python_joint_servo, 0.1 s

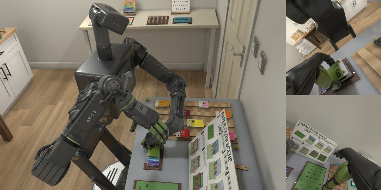R joints 120 86 -70 137 99 -99 52, 302 -308 420, 0 0 -100, 100 0 0, 96, tips 15 -12 123, 21 106 124, 4 106 125, -13 107 122, -28 104 102. L joints 52 5 -84 90 90 -91 -87, 236 -66 40, -2 1 -100, 99 17 -2, 54, tips 15 -11 125, 24 -80 125, 7 -81 125, -10 -41 60, -22 -41 54. Torso joints 474. Base. Camera 506 -874 1069, -27 73 -63, 95 30 -7
right.servo_j([2.093, 1.504, -1.215, 2.392, 1.736, -1.736, 0.899])
right.gripper.move(0.096)
right.move_thumb(0.015, -0.012, 0.123)
right.move_index(0.021, 0.106, 0.124)
right.move_middle(0.004, 0.106, 0.125)
right.move_ring(-0.013, 0.107, 0.122)
right.move_little(-0.028, 0.104, 0.102)
left.servo_j([0.901, 0.081, -1.465, 1.570, 1.566, -1.580, -1.510])
left.gripper.move(0.054)
left.move_thumb(0.015, -0.011, 0.125)
left.move_index(0.024, -0.080, 0.125)
left.move_middle(0.007, -0.081, 0.125)
left.move_ring(-0.010, -0.041, 0.060)
left.move_little(-0.022, -0.041, 0.054)
torso.move(0.474)
base.move(0.000, 0.000, 0.000)

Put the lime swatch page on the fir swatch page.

left.servo_j([0.890, 0.076, -1.474, 1.544, 1.552, -1.569, -1.534])
left.gripper.move(0.037)
left.move_thumb(0.014, -0.016, 0.125)
left.move_index(0.023, -0.077, 0.125)
left.move_middle(0.007, -0.079, 0.125)
left.move_little(-0.021, -0.041, 0.054)
